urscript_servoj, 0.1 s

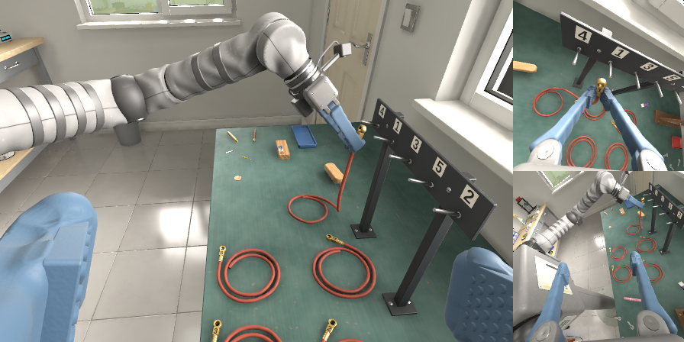R joints 59 46 17 137 -102 129 -7, 288 -202 1293, 29 80 -53, 83 -49 -28, 124. L joints 74 29 -58 87 -136 85 4, 705 68 1068, 47 -45 -76, -42 -87 25, 8. Camera 247 -234 1373, 46 66 -59, 81 -58 -1
servoj([1.0277, 0.8018, 0.2889, 2.3884, -1.7813, 2.2568, -0.1205]) # right
rq_move(0) # right
servoj([1.2850, 0.5148, -1.0075, 1.5130, -2.3707, 1.4868, 0.0702]) # left
rq_move(238) # left

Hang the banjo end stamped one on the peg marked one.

servoj([1.2872, 0.4872, -1.0201, 1.5175, -2.3907, 1.4865, 0.1020]) # left
rq_move(254) # left
